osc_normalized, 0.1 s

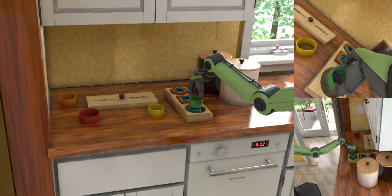R 726 -366 91, 0 0 -100, 88 -47 0, 57, tips 16 8 124, 24 79 125, 6 80 125, -10 43 56. Base. Camera -92 879 710, 61 -68 -39, -74 -68 2

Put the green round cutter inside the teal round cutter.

[0.012, -0.005, -0.012, -0.008, 0.010, 0.027, 0.13, 0.000, 0.000, 0.000, 0.000, 0.000, 0.000, 0.000, 0.000, 0.000, 0.000, 0.000, 0.000, 0.000, 0.000, 0.000]
